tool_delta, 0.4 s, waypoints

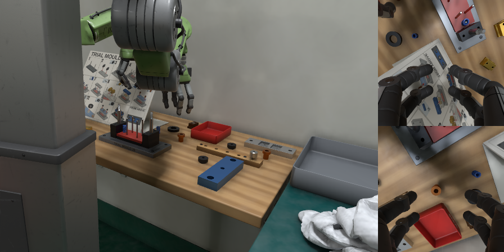R -24 262 982, 5 100 4, -53 0 85, 70, tips 18 -43 147, 18 43 147, -18 43 147, -18 -43 146. L -193 208 1062, -1 100 0, -88 -1 -48, 24, tips 18 20 146, 18 -20 146, -18 -20 146, -18 20 146. Base. Camera 388, 2 32 95, 100 -7 0

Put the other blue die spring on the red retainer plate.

R443472514497501454500t500500500i500500500m500500500r500500500 L546452498501500500501t500500500i500500500m500500500r500500500 B500500500
